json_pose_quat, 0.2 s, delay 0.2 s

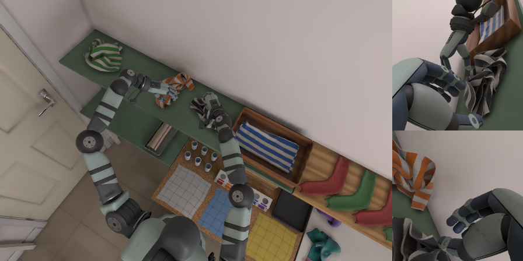R 676 201 520, 36 36 -86, 61 61 51, 15, tips 13 26 104, 18 53 105, 4 54 105, -11 54 102. L 566 338 569, 18 -33 -93, -45 81 -37, 37, tips 13 -15 105, 17 -64 106, 4 -65 105, -11 -65 102. Base. Camera 128 -4 1431, 39 17 -91, 51 -86 6
{"right": {"position": [0.676, 0.201, 0.520], "rotation": [0.100, 0.368, 0.892, 0.243], "gripper": 0.015, "thumb": [0.013, 0.026, 0.104], "index": [0.018, 0.053, 0.105], "middle": [0.004, 0.054, 0.105], "ring": [-0.011, 0.054, 0.102]}, "left": {"position": [0.566, 0.338, 0.569], "rotation": [0.045, -0.247, 0.950, -0.185], "gripper": 0.037, "thumb": [0.013, -0.015, 0.105], "index": [0.017, -0.064, 0.106], "middle": [0.004, -0.065, 0.105], "ring": [-0.011, -0.065, 0.102]}, "base": [0.000, 0.000, 0.000]}

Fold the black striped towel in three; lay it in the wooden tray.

{"right": {"position": [0.681, 0.207, 0.500], "gripper": 0.016, "thumb": [0.013, 0.025, 0.104], "middle": [0.004, 0.053, 0.105]}, "left": {"position": [0.565, 0.338, 0.569], "middle": [0.004, -0.064, 0.105]}}
